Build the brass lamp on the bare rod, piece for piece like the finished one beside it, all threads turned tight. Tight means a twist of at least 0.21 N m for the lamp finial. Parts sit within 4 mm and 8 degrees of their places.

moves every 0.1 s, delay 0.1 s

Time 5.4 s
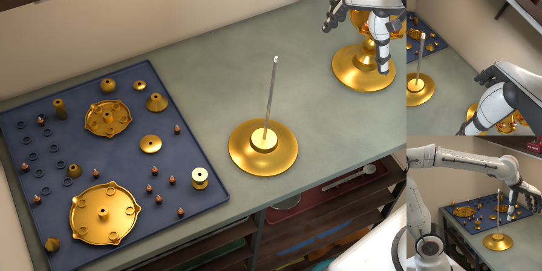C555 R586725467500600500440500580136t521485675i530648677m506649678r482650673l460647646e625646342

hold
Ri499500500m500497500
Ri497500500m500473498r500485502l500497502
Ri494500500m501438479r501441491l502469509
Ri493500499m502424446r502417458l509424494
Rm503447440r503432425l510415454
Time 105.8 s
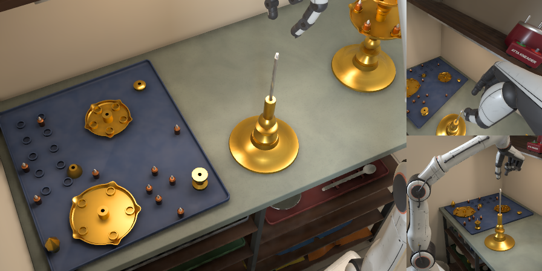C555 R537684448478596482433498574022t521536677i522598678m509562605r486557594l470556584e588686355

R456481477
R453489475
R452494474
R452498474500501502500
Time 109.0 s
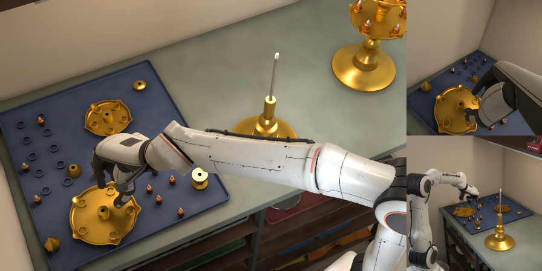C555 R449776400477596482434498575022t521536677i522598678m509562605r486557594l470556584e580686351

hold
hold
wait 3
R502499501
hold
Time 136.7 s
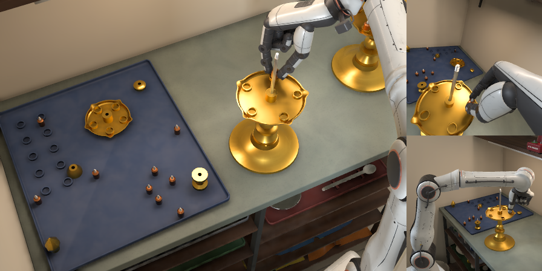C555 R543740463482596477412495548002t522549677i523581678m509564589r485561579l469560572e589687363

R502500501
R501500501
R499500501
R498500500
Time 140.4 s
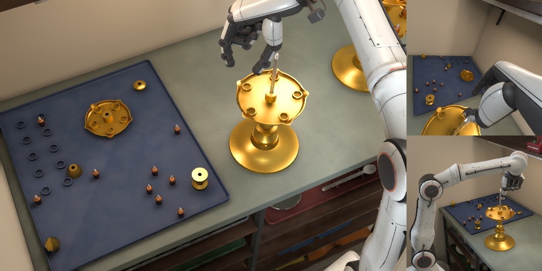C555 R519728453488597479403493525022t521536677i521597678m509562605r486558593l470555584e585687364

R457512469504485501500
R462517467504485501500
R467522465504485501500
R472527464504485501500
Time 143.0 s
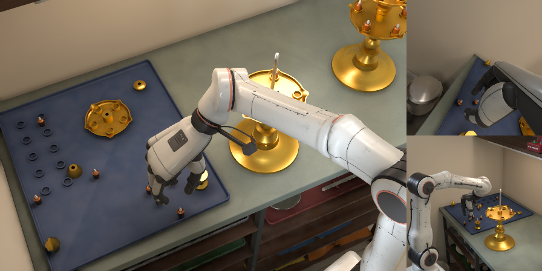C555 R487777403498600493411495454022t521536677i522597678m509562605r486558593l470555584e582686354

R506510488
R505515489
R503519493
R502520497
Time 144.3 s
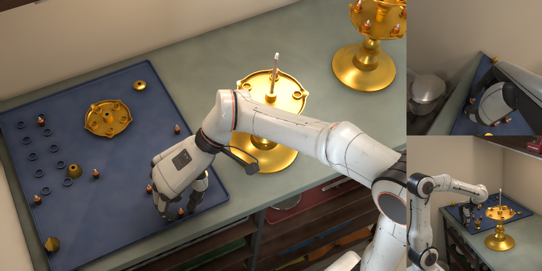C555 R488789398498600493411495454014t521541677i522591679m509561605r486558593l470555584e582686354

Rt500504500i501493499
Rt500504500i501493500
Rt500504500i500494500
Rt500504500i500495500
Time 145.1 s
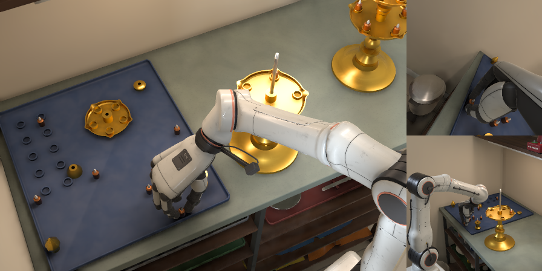C555 R488789398498600493411495454002t521547677i523580678m509562604r486558592l470556583e582686354

Rm500500495r500500496l501501496
Rt501513496m500500495r500500496l501501497
Rm500500496r500500496l501501497
Rm500500496r500501496l500501497
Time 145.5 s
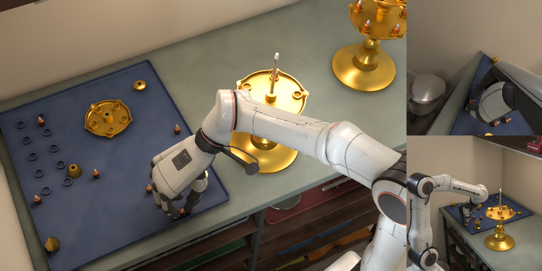C555 R488789398498600493411495454001t521548676i523580678m509562598r486558587l470557578e582686354

Ri502487496m500500496r500501496l500501497
hold
Rt501512497m500500496r499501496l500501497
hold
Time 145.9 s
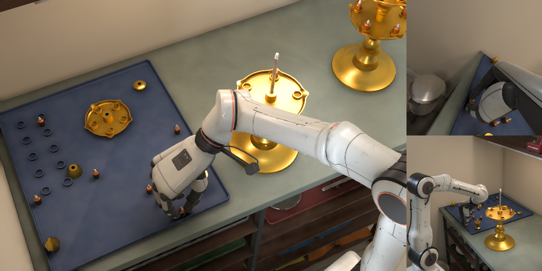C555 R488789398498600493411495454002t521548676i523579679m509562594r486558583l470558575e582686354

Rm500501497r499501497l500501498
hold
Rm500502498r500502499
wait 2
R501488500
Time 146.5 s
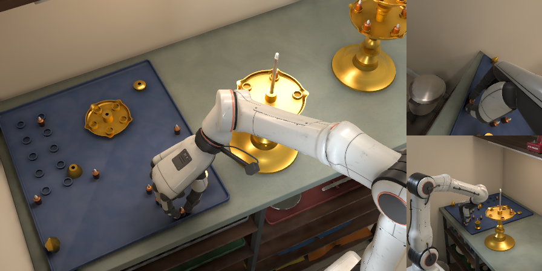C555 R488789398498600493411495454003t521547677i523579678m509565589r486560580l469560572e582686354

R502477500
R507466501
R512459502
R519456503
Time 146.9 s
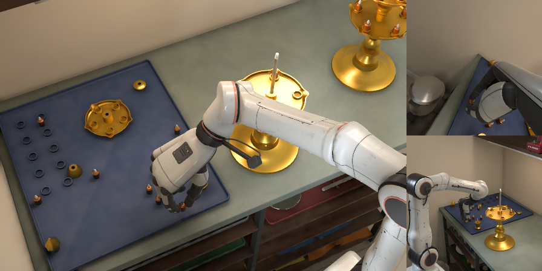C555 R490778398497600493411494454003t521547677i523579678m509565589r486561580l469560572e587685349

R525456504499499499500
R527457508
R526459513500499499500
R526460519500498499500
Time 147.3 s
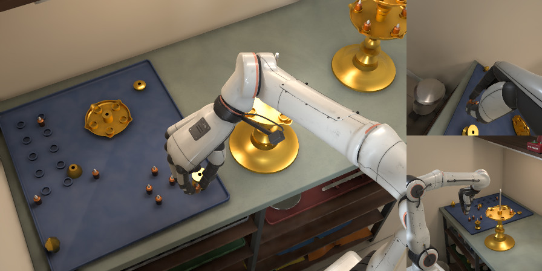C555 R500759401497600493412494453003t521548677i523579678m509565589r486561580l469560572e592685343

R525463524
R523468531
R521472536499499498500
R519476541
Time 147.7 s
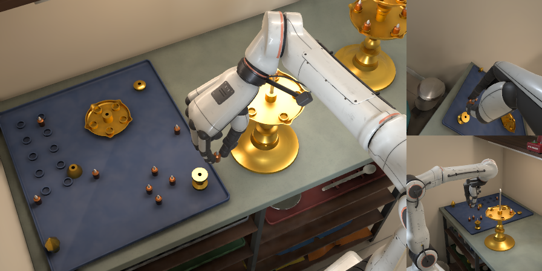C555 R512741415497600493413494452003t521547677i523579678m509565589r486561580l469560572e588685348

R517480544
R515484547500498499500
R514487548
R513488549
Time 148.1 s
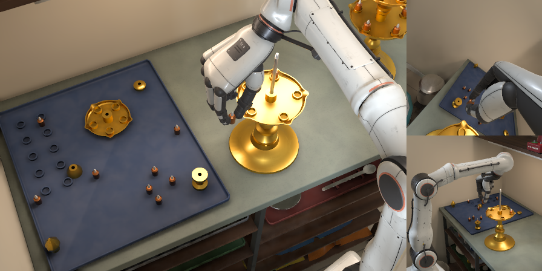C555 R518734432497600493413494450003t521547677i523579678m509565589r486561580l469560572e582687364

R512488547500499499500
R511490542
R510494535
R508501525501499499500
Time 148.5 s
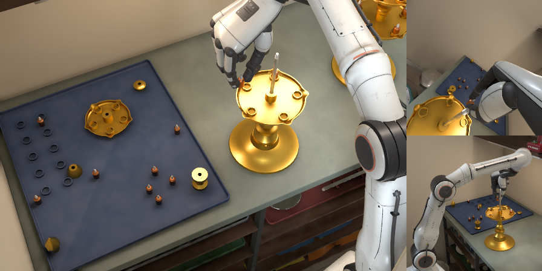C555 R523729453497600492414494450003t521547677i523579678m509565589r486561580l469560572e578693383

R506509515
R504516507
R501498500501500500500
hold
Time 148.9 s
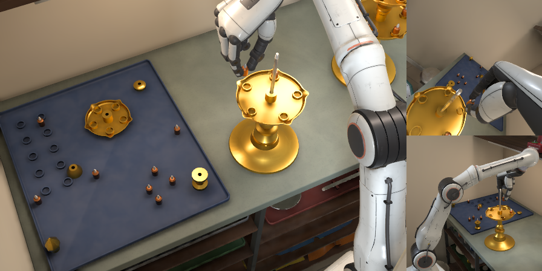C555 R524730455498600493414494449003t521547677i523579678m509565589r486561580l469560572e578695385

hold
hold
hold
R502502499500506500500
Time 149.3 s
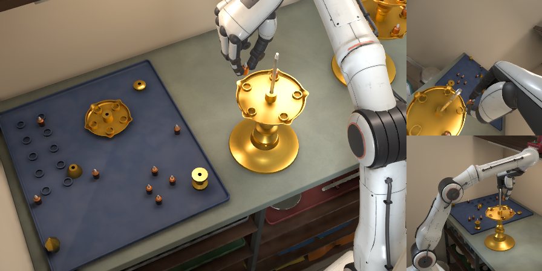C555 R524729455498600493414495449003t521547677i523579678m509565589r486561580l469560572e578695385

R503504500500513500500
R503505500500513501500
R503508501500511501500
R503512503500510500500
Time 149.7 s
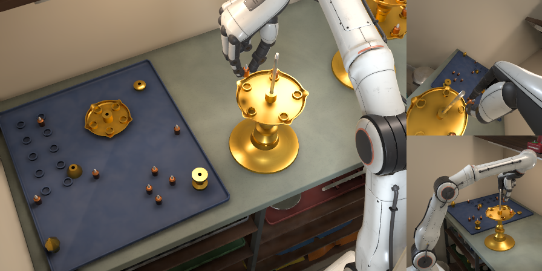C555 R525732456497600493407494465003t521547677i523579678m509565589r486561580l469560572e581692379

R503513504501509500500
R502508502501506501500
R501501500501502501500
hold
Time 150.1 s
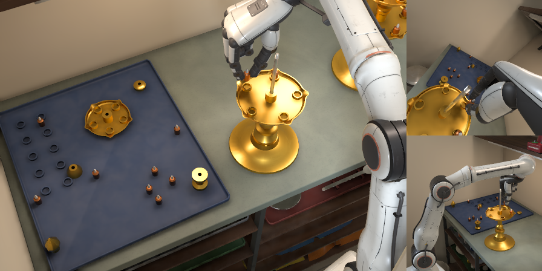C555 R526736457496600493404494473003t521547677i523579678m509565589r486561580l469560572e582690376

hold
R503506495
R504512492
R503509494
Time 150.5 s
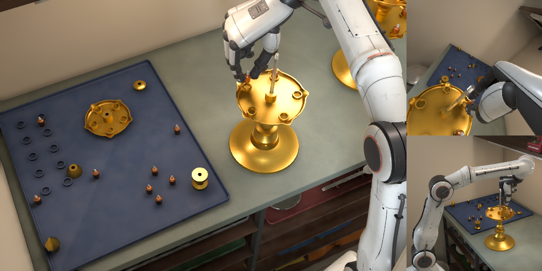C555 R526739456496600494404494473003t521547677i523579678m509565589r486561580l469560572e583690374

R502503497
R501501500
hold
R499500500
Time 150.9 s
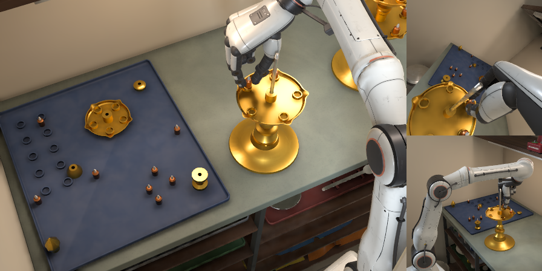C555 R527740455496600494404494473003t521547677i523579678m509565589r486561580l469560572e583689373

hold
R499500499
R500500498
R501500497
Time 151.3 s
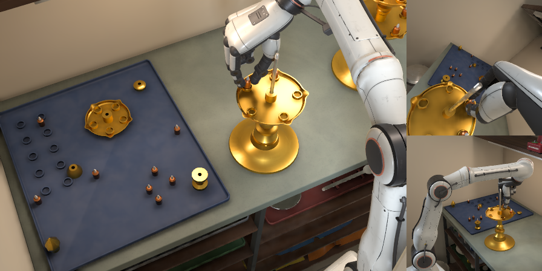C555 R526740455496600494404494473003t521547677i523579678m509565589r486561580l469560572e583689373

hold
R502500499
R502500500
R502500501
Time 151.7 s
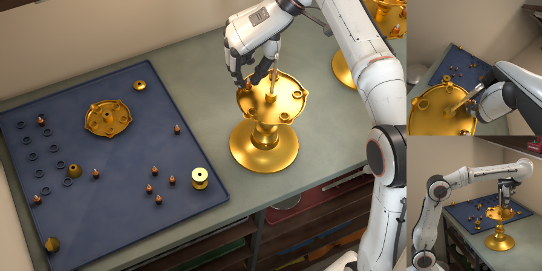C555 R527741455495600494404494473003t521548676i523579679m509565589r486561580l469560572e583689373

R501500502
R499500501
hold
R499500498
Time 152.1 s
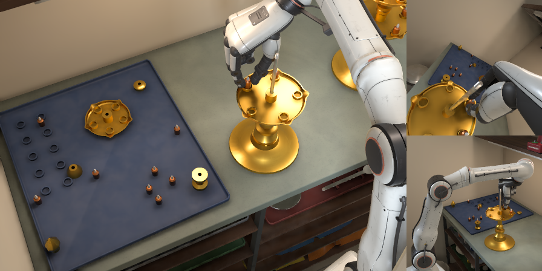C555 R526741456496600494404494473003t521548676i523579679m509565589r486561580l469560572e583690373

R499500497t503513496
R500500497
R502500498
hold
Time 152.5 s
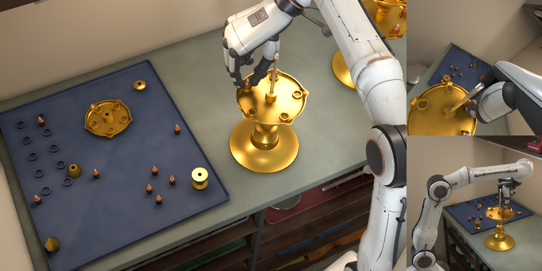C555 R526741455496600494404494473003t522548676i523579679m509565589r486561580l469560572e583689373

R502500500
hold
R501500500
hold
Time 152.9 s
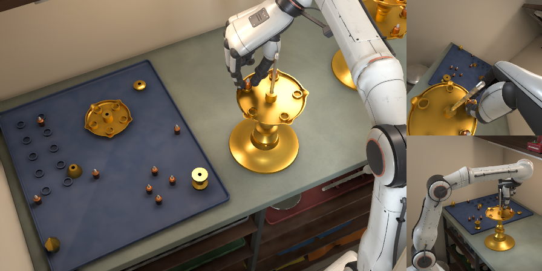C555 R526742455496600494404494473003t522548676i523579679m509565589r486561580l469560572e583689373

hold
R501500499
R501501499t500509498i501491497
Rt500503499i500497499
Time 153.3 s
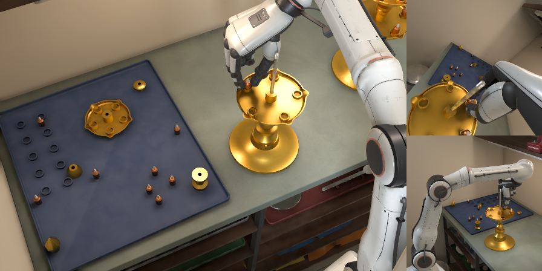C555 R527742455496600494404494473003t521547676i523580679m509565589r486561580l469560572e583689373

Rt500499500i500501500
Ri500501500
Rt501499500i500502500
Rt501498500i500502500
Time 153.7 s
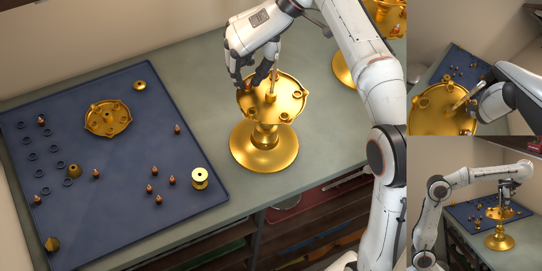C555 R527742455496600494404494473006t522546677i523581679m509565589r486561580l469560572e583689373

Rt501496500i500504500
Rt500497500
Rt500500499i499504500
Rt500503500i499503500
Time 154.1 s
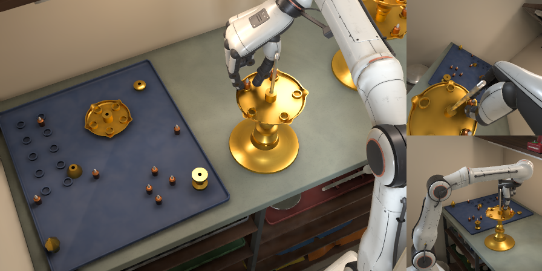C555 R527742455496600494404494473010t522543676i523585678m509565589r486561580l469560572e583689373

R500498500t500501500i499506500m500499502r500499502l500499502
R500488500t499494500i498514499m500501505r500496504l500500504
R499478499t499492500i498514499m500499507r500498508l500499505
R495475497i499507500m499498511r500499506l501497508
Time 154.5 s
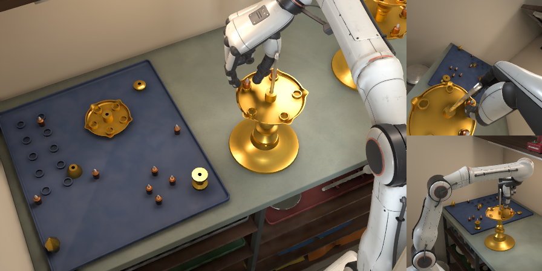C555 R526737455495600494404494473020t521539676i521597677m509564594r486557584l469559576e583689373

R490479496500501500500i500500501r500500504
R483489493501506499500m500500503r500500503l501499503
R476499491502511499500m500500503r500500503l501500502
R470507488502515500500m500500503r500500503l501500502
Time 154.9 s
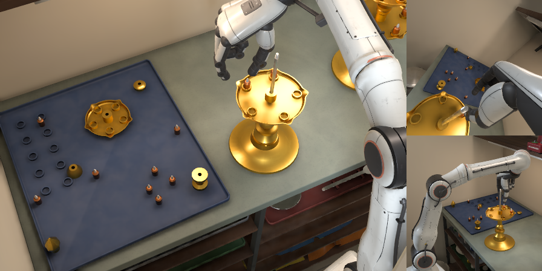C555 R517733452497600495401496484022t521537676i521598679m509562602r486558590l470556583e582689370

R466513487502517500500r500500503
R464516486503518500500m500500502r500500503l500499501
R463517486504519500500
R464516486504519500500
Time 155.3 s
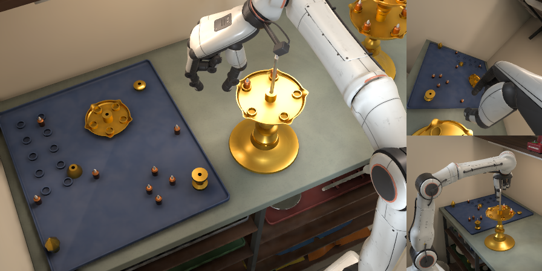C555 R501740447499600499401499512022t521537676i521598679m509561605r486557594l470555584e583686359

R464516486504518501500
R463516486504518501500
R463516486504519500500
R464516486504518500500
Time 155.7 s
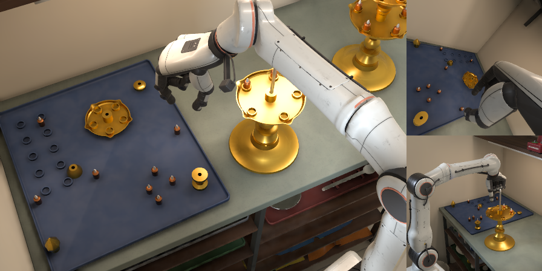C555 R485748441501600503408500539022t521537676i521598678m509561605r486557594l469555584e584685353

R463517486504518500500
R462517486504518501500
R463516486504518501500
R463516486503518500500
